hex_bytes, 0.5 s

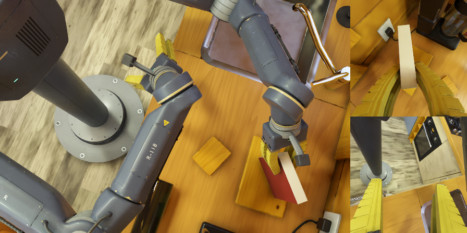R -62 817 309, -33 73 60, 60 -33 73, 110. L 295 836 29, 19 80 -57, -95 0 -32, 25. Camera 1002, 2 98 18, 100 -2 0

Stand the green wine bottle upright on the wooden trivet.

8007FF8008008008000198048067FC81580981151E
